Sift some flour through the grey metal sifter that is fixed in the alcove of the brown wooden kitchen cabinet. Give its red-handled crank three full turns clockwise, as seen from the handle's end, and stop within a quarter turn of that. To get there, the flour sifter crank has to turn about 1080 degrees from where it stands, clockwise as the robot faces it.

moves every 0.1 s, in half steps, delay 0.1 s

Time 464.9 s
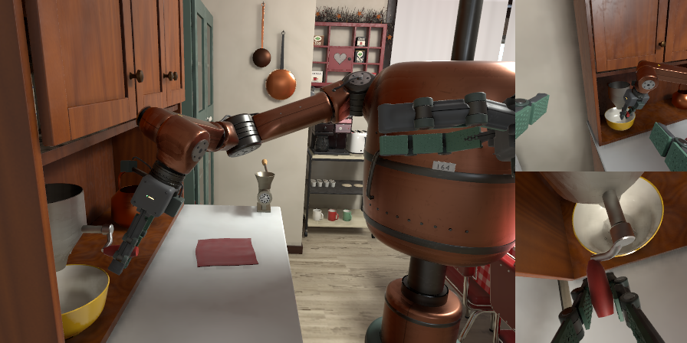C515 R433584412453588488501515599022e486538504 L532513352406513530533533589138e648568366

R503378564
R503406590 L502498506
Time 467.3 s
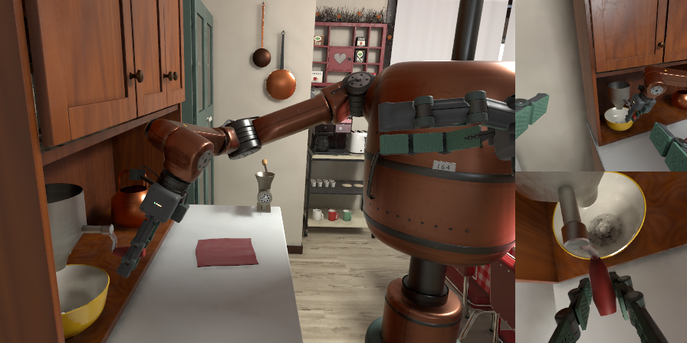C515 R434593422453587487501515599034e486543515 L533513352406513530533533588138e648568366

R536448510
R556428511500500500529
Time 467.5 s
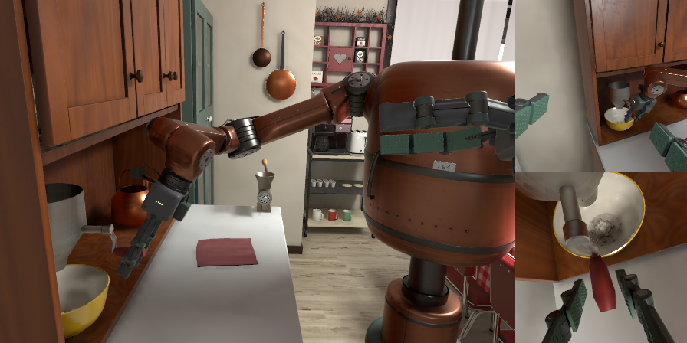C515 R435592423453587488501515599052e486543516 L532513352406513530533533588138e648568366

R580414511
R598412513502500500527
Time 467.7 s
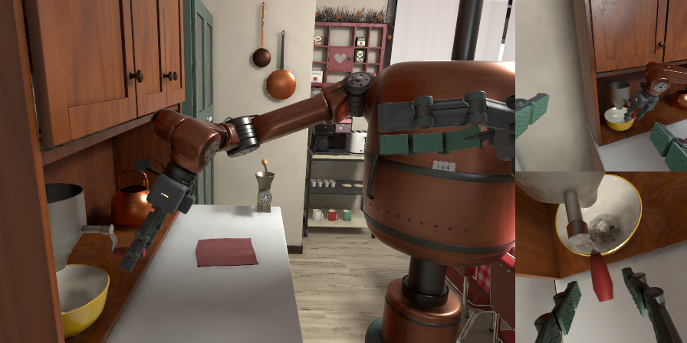C515 R438587423453587487501515599069e485541517 L532513352406513530533533588138e648568366

R612422511e488464506
R616436509502500498518e486454502 L500500500
